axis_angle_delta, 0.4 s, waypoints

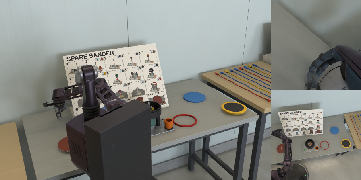R 676 -205 53, 0 0 -100, 89 -46 0, 19, tips 13 22 104, 21 54 106, 5 54 105, -8 33 51, -18 33 46. Base. Camera -815 605 952, 65 -63 -42, -71 -71 -4

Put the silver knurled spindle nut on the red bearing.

position: -4.1 3.5 2.8; rotation: 0.01 0.01 1.00 27.2; gripper: 0.4; thumb: 0.1 1.5 -0.5; index: -0.2 -0.9 -0.2; middle: 0.0 -0.6 -0.3; ring: 0.0 0.1 -0.2; little: 0.0 0.1 -0.2
base: 0.1 0.0 0.0
